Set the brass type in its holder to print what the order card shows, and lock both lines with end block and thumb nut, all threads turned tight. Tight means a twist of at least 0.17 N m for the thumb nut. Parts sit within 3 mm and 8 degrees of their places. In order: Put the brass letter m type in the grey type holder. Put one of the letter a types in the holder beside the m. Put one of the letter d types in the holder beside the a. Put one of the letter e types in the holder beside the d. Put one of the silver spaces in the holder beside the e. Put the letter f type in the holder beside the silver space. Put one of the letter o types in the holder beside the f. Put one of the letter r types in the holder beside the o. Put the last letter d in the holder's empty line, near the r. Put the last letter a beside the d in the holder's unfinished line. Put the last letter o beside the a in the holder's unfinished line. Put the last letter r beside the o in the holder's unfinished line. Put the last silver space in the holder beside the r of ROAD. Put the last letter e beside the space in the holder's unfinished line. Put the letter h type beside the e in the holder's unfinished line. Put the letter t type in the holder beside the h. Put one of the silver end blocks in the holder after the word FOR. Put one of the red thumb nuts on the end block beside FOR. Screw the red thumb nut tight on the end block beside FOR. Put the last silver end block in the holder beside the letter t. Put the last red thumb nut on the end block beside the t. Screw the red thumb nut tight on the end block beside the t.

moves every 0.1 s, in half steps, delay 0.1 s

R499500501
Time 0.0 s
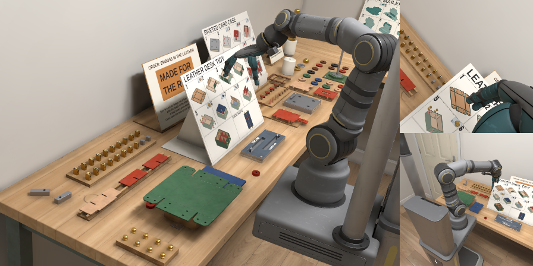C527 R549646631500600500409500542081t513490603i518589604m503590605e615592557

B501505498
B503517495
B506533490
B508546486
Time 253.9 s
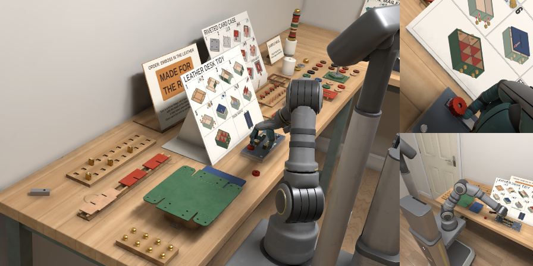C527 R577712650500600500413500548023t512514605i512563605m506537562e583631572

R504500483i502495499
R501500483i502499500
R497500485i501502501
R496500486i499506501
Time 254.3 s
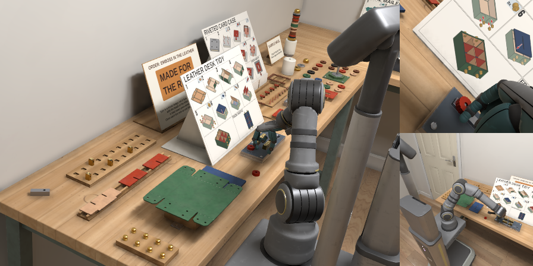C527 R578712647500600500412500548020t512515605i514557605m506537562e584630570

R493500486i499507501
R489500488i499507500
R485500490i499507500
R482500493i499507500
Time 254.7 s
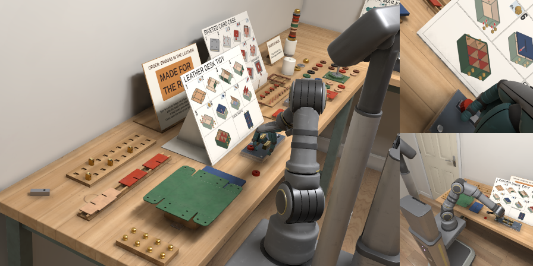C527 R577712645500600500412500548021t512515605i513560605m506537562e584630568

R480500496i499509501
R479500498
Ri500511501
Ri500513501
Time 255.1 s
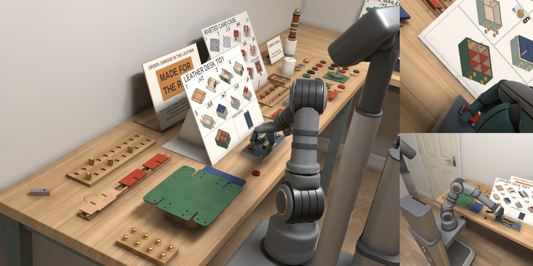C527 R575711644500600500412500548020t512515605i513558605m506537562e584629567

R489502501i500515501
Ri500517501
Ri500518501
R497500503i500519500
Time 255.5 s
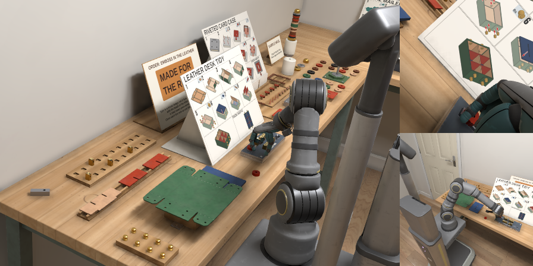C527 R575711644500600500412500548020t512515605i513558605m506537562e584629566

Ri499520500
Ri499521500
Ri499521499
Ri498521499
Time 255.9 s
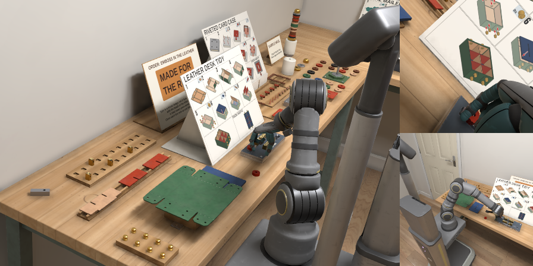C527 R575711644500600500412500548022t512515605i514561605m506537562e584629566

Ri498522499
R493500505i498522499
R494498500i498523499
R494490500
R493480502i497523498
R480474514i498522498
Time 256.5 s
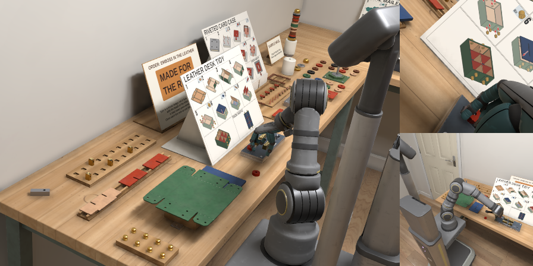C527 R576711643500600500412500548023t512515605i513563605m506537562e584629566

R463474534i498522498
R456488546i499510499
R460494545i501487501
R470498532i501482502
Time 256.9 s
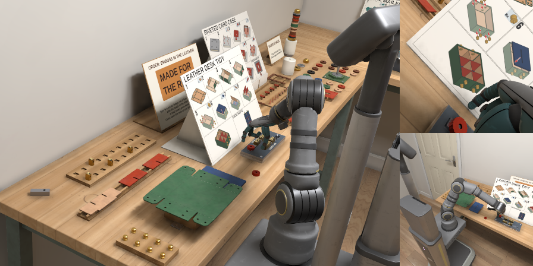C527 R571708648500600500412500548033t512515605i511582604m506537562e583629567

R482498519i501486501
Ri501493500
hold
hold
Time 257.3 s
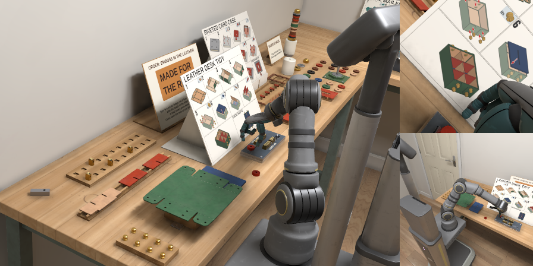C527 R568708651500600500412500548024t512515605i513565605m506537562e581631570

hold
R499500502500498500500
Rt501497501i500503501m499500504
Rt500489501i501512501m499501518
Rt500481500i503518500m498524537
Rt500479498i504517498m498546537
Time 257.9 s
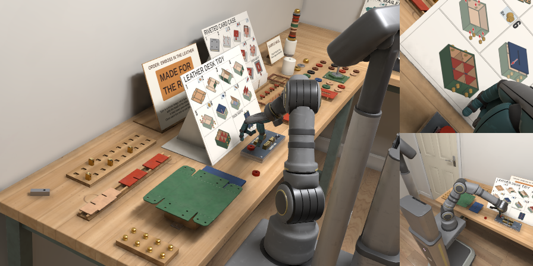C527 R568708651500600500412500547034t512508606i513573607m505536574e581631570

Ri504513497m499545523
Ri502507498m500529507
R498500499t500497499m500515500
hold
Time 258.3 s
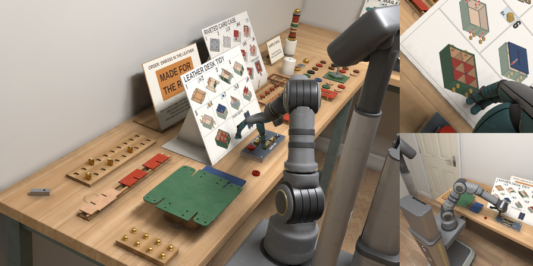C527 R568708651500600500412500547081t512491604i517588604m503584606e581631570

hold
hold
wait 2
R503500497501486498500t500507501i500495501m500497500
R505500494501470498500t500512501i500487501m500492500
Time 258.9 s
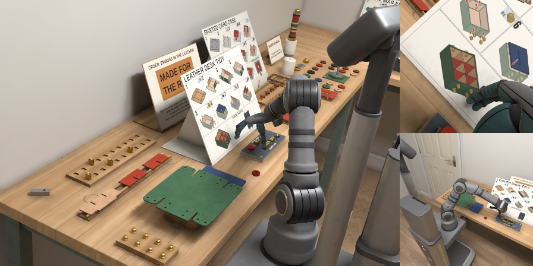C527 R568708651500600500412500547081t512490603i517589604m503589605e581631570

R505500494501458498500t500515501i500484501m500487500
R503500497500454500500t500513500i500486500m500487500
R500500500500454500500t500512500i500487500m500488500
R500500500500454500500t500512500i500489500m500488500
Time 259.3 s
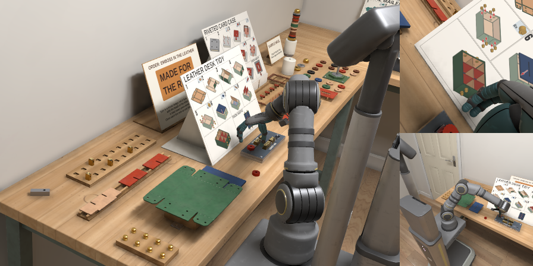C527 R568708650500600501404500527054t512506604i517571605m503575605e582632573

R498500499500454500500t500507500i500495500m500488500
R500500500500456500500t500505500i500496500m500495500
R500500500500454500500t500503500m500495500
R499500502500456500500i500497500m501500500
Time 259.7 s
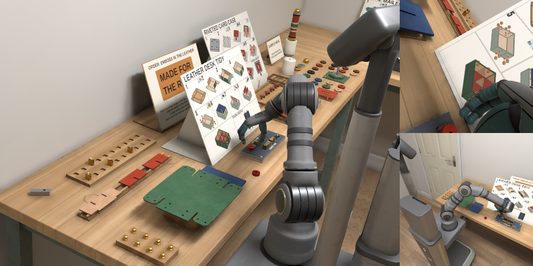C527 R569708650500600501400500502035t512515605i517563605m503564605e582636579

R500500500500454500500t500501500i500499500m500498500
R498500499498454499500t500503500i500499500m500499500
R498500499498454499500t500501500i500501500
R500500500499458502500
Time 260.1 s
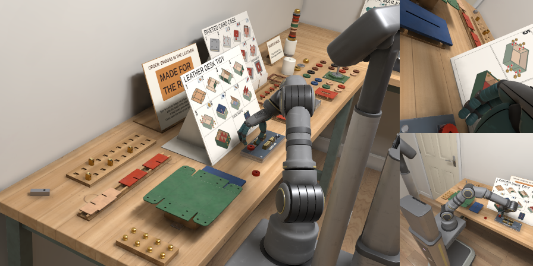C527 R569708650500600501403501476031t512518605i517561605m503562605e582640584

R499502502500470500500t500499500
R499506502
R499516502
R498522499500498500500
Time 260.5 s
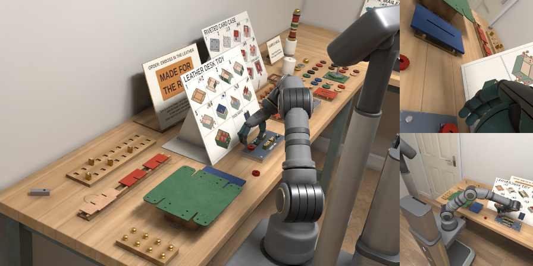C527 R569708650500600501408500461032t512517605i517562605m503562605e582644588

R498522499
R500516500
R500510500
hold
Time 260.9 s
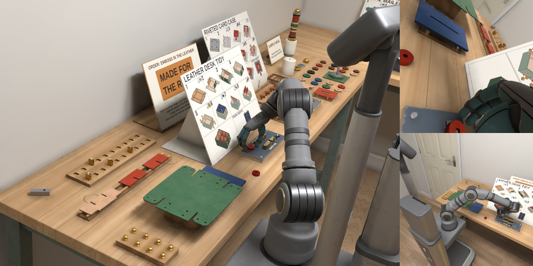C527 R568712650500600501408500460032t512517605i517562605m503562605e582644588

hold
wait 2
Rt500505500i500496500m500495500
hold
Rt500505500i500496500m500495500
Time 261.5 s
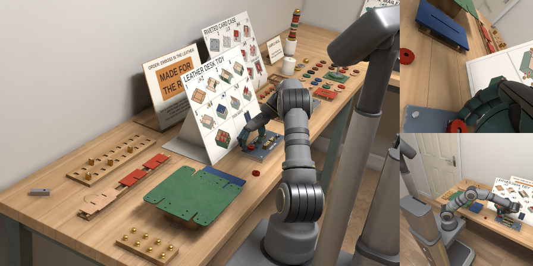C527 R569712650500600501408500460030t512518605i517561605m503561605e582645588

Rt500502500i500496500m500495500
R497498500498502499500t500499500i500496500m500495500
Rt500499500i500496500m500495500
Ri500496500m500495500
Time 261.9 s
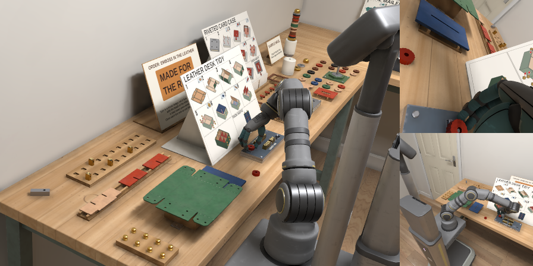C527 R569712650500600501408500461022t512521605i517556605m503554605e582645588

R500500500i500496500m500495500
Ri501500500m500495500
R500500500500504500500t501510498i500496499m500498499
R502500501500512500500t502519494i500490496m500496497
R500500500500524500500t502525492i499486495m501493496
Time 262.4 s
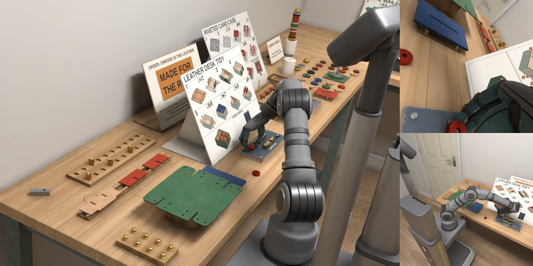C527 R568712650500600500408500461019t513520605i518553605m503550606e582645588

R500500500500532500500t502520494i499488496m501494497
R500500500500538500500t502516496i499490497m500495498
R500498500500540500500
R499500502500542500500t505518495i499489496m500493497
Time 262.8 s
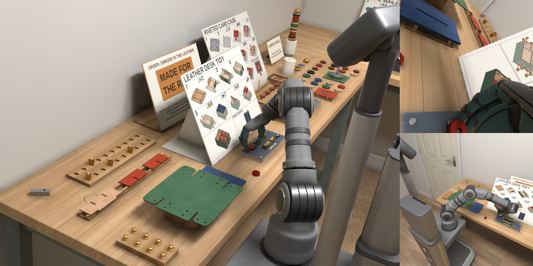C527 R568712650500600500403500476017t510522604i518552605m504551605e582642586

R499500502500542500500t506520493i499488495m501492496
R499500502500542500500t507523492i499487495m501491496
R500498500500542500500
R500498500500542500500
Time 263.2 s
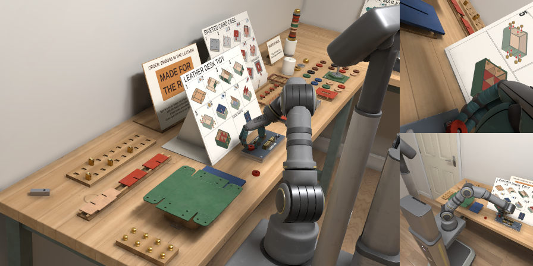C527 R568712650500600500400500498016t509523604i518552605m504551605e582638582

R500498500500542500500t508522492
R500498500500542500500
R499498502500542500500
R500498500500542500500
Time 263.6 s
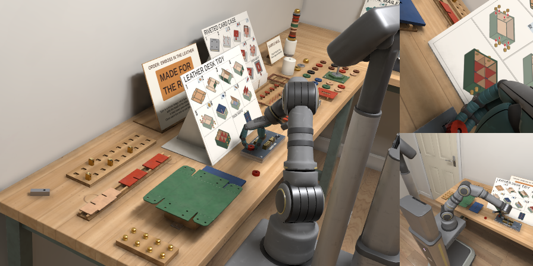C527 R568712650500600500402500521016t509523604i518552605m504551605e582635577

R500500500500542500500t510522492
R500498500501542498500
R500498500501542498500
R500498500500542500500t512523492
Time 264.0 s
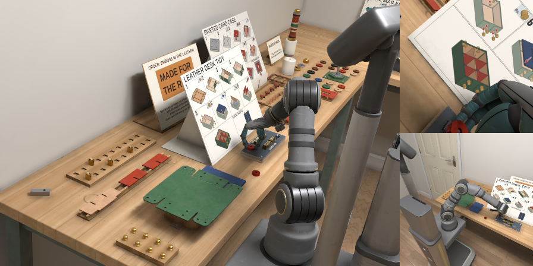C527 R568712650500600500410500543016t508523604i518552605m504551605e582632572

R500498500500542500500
R500498500500540500500
R500500503501530498500
Rt506522492m500489494
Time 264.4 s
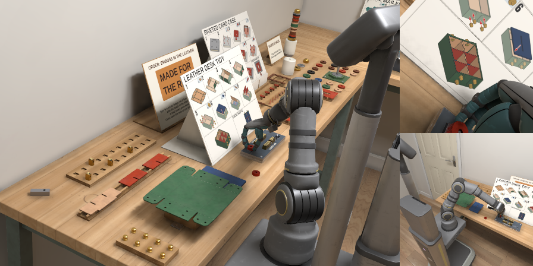C527 R568712650500600500422500562016t514523604i518551605m504552606e582629567

hold
hold
hold
R499500502500500500500
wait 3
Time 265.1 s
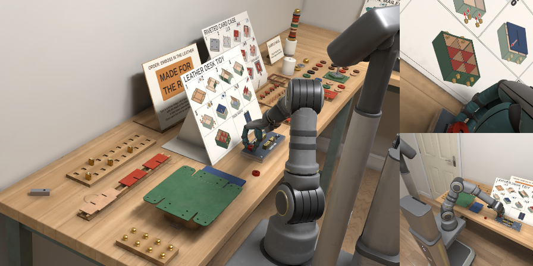C527 R568712650500600500426500567016t514523604i518550605m502552605e582629566

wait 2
Rt505522493m501489496
hold
Rt505521493i499489496m501490496
Rt503510497i499495498m501495498
R502498504t501500500i500501500m500500499
R505498504500502500500t500499500m500501500
Rt501499500i500502500m500502500
Rt501499500i500502500m500502500
Rt500497500i500502500m500503500
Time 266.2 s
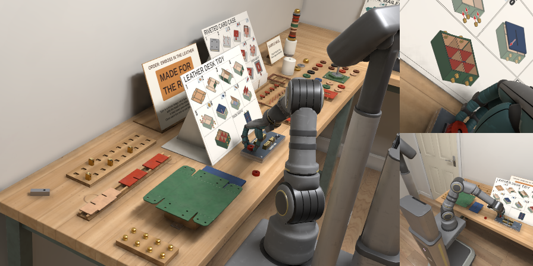C527 R568712650500600500426500568021t513520604i519554605m502554605e582629566

Rt500495500i499507500m500507500
Rt499497500i499508500m501507500
Ri499506500
R497500500i500502500
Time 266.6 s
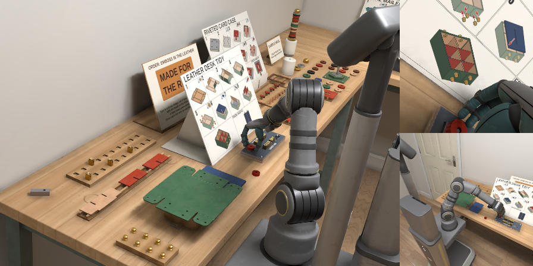C527 R569712650500600500427500568031t513517604i518561605m503560605e582629566

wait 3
Rt500501500
hold
hold
R500492500
R500482500
R500466500
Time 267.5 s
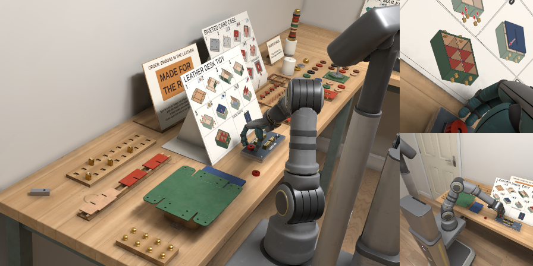C527 R569712650500600500426500568032t513517604i518562605m503562605e582629566

R498452499
R495434493500508500500
R489424485500516500500
R487426478500524500500
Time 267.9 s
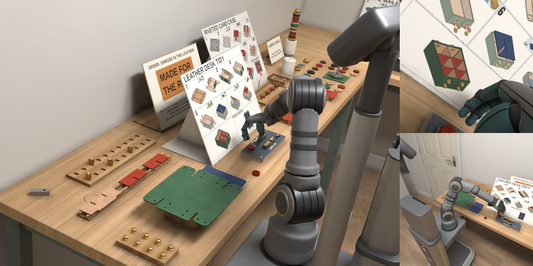C527 R568705650500600500427500568032t513517604i518562605m503562605e582628563

R485438474500524500500
R490460481500518500500
hold
R497492497
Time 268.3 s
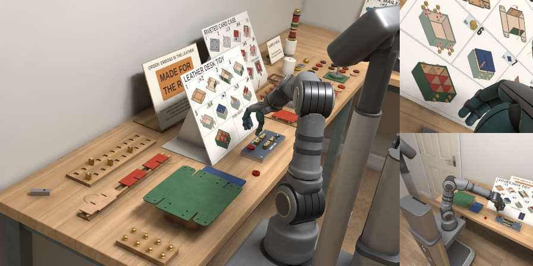C527 R567694646500600500436500577032t513517604i518562605m503562605e585625553

hold
hold
hold
B499504500
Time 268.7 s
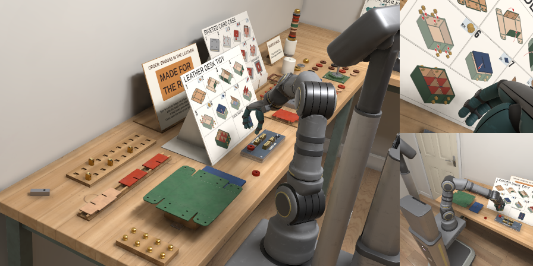C527 R566693646500600500437500578032t513517604i518562605m503562605e585625552

R499500502 B495515500
B490526500
B488530500
B492523500
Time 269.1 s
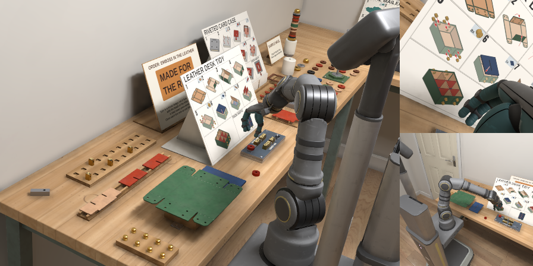C527 R565694639500600500437500578032t513517604i518562605m503562605e584625547

B497513500
B500513500
B500524500
B500539500
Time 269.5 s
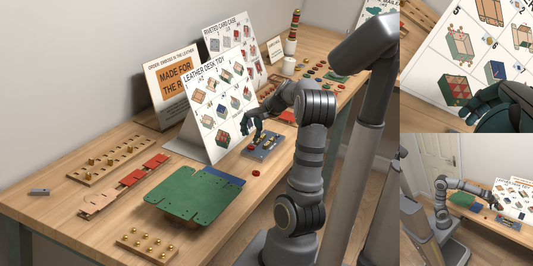C527 R563694632500600500437500578032t513517604i518562605m503562605e583625539

B500550500
B500559500
B500563500
B500564500
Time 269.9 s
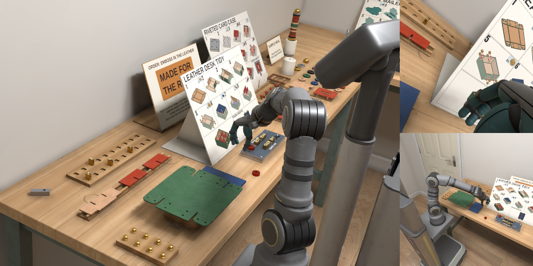C527 R553694613500600500437500578032t513517604i518562605m503562605e573625522

B500561500
B500555500
B500545500
B500533500
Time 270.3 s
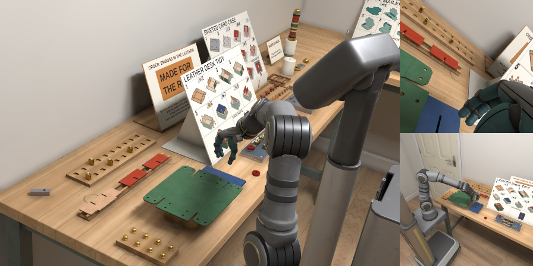C527 R541693592500600500437500578032t513517604i518562605m503562605e561625500

B500519500
hold
hold
hold
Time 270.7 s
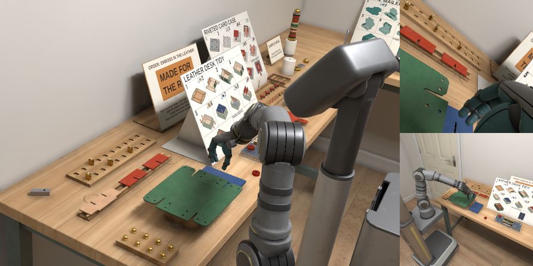C527 R538693586500600500437500578032t513517604i518562605m503562605e557625492

hold
hold
hold
R486500498499504502500t500502500i500498500m500498500
R471500497497506503500t500505500
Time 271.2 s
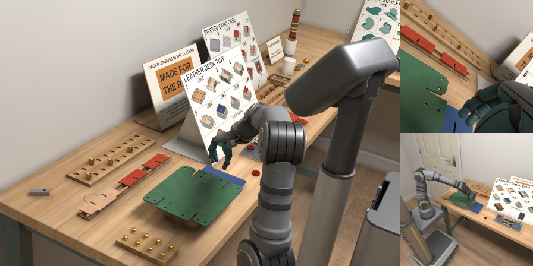C527 R538693586500600500437500578032t513517604i518562605m503562605e557625492

R448502490498510506500t500501500
R429502487496510507500t500505499i500497499m500498499
R406504484496510507500t500499500i500499500m500499500
R386504480496510507500m500501500
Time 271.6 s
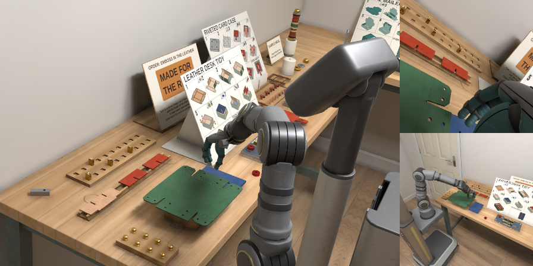C527 R532694585497600499441499581026t513521604i518559605m503560605e557624491

R372504478496510507500i500501501m500501501
R366504476496512507500
R363504476496512507500t500499500
R362504475496510507500
